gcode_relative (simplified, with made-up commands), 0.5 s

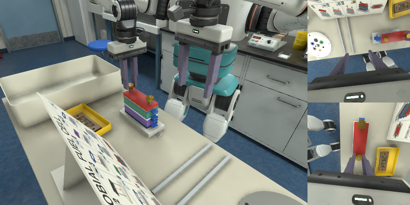R 443 -129 144, 0 0 -100, 95 -30 0, 25. L 478 137 236, 0 0 -100, -25 -97 0, 78. Base. Camera 930 305 499, -69 -46 -56, -56 83 1

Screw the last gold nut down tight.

T1 G91 G1 X0.0 Y0.0 Z0.0 A0.0 B0.0 C-59.5 S13.2
